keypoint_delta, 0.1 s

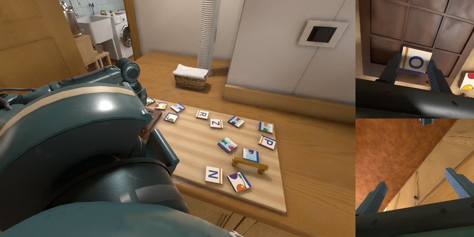R 371 145 -200, 0 100 0, -50 0 86, 110. L -161 418 474, -1 100 0, 35 0 93, 49. Base. Head 60 41. Camera 1369, 0 66 75, 100 0 0

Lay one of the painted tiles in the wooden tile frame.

R500500500 L500503500504500509497500490 B500500500 E499500
